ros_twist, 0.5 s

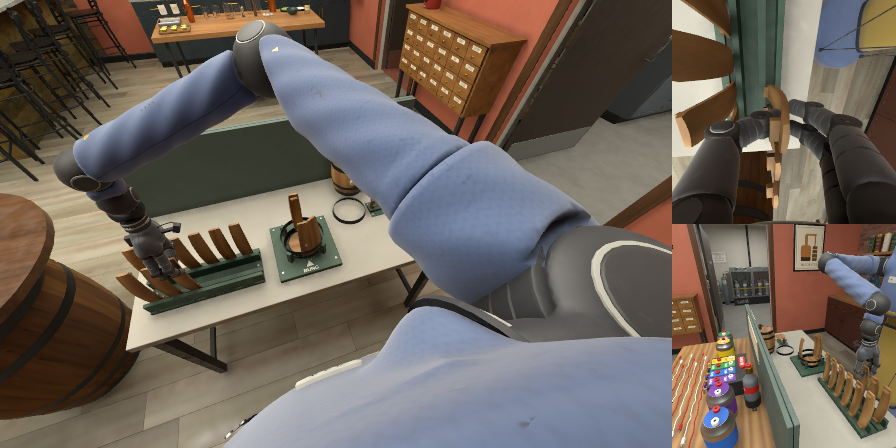R 687 211 209, -17 3 -98, -97 19 18, 3, tips 0 -13 176, 15 13 178, -15 12 177. Base. Camera 125 -39 890, 54 -31 -79, -50 -87 0

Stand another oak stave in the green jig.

twist: {linear: {x: -0.011, y: -0.107, z: 0.138}, angular: {x: 0.01, y: 0.03, z: -0.19}}
gripper: {position: 0.000}
thumb: {thumb_x: 0.000, thumb_y: 0.000, thumb_z: 0.000}
index: {index_x: 0.000, index_y: 0.000, index_z: 0.000}
middle: {middle_x: 0.000, middle_y: 0.000, middle_z: 0.000}
cmd_vel: {linear: {x: 0.000, y: 0.000}, angular: {z: 0.000}}
